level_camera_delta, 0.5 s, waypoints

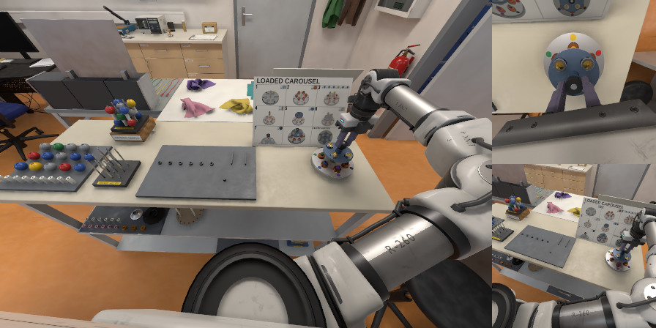R 371 417 471, 0 100 0, 99 0 17, 30. Base. Camera 545, 0 75 66, 100 0 0

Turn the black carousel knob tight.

R500500501500500500513 B500500500
